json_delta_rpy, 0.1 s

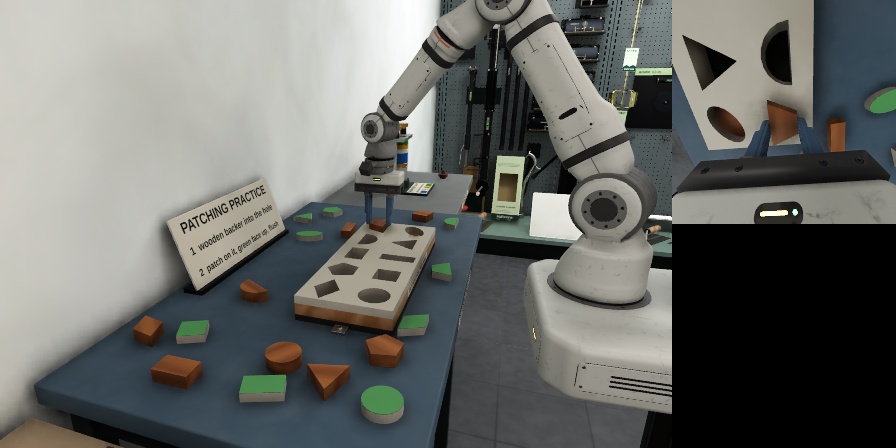R 503 -208 68, 0 0 -100, 100 -7 0, 38. Base. Camera 294 863 420, 27 -91 -32, -96 -28 -1

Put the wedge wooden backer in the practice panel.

{"arm": {"position": {"x": 0.1, "y": -0.1, "z": -2.2}, "grip": 0.31}}
